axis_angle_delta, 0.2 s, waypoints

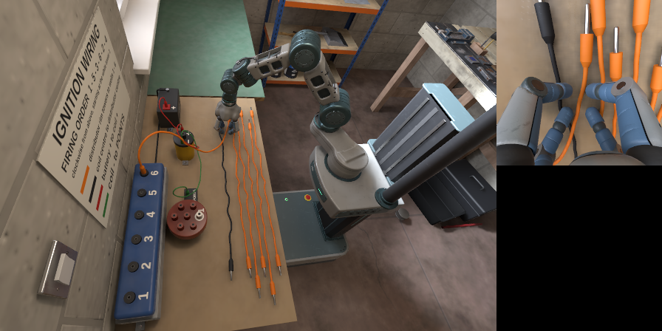R 503 -285 843, 0 0 -100, -59 80 0, 34, tips 0 -26 158, 26 0 157, 0 27 157, -26 0 158. Base. Camera 638 479 1715, -20 -53 -83, -98 15 14

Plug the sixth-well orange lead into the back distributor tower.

position: 0.0 0.0 -0.5; rotation: -0.23 -0.22 0.95 0.1; gripper: 3.4; thumb: 0.0 0.0 0.0; index: 0.0 0.0 0.0; middle: 0.0 0.0 0.0; ring: 0.0 0.0 0.0
base: 0.0 0.0 0.0
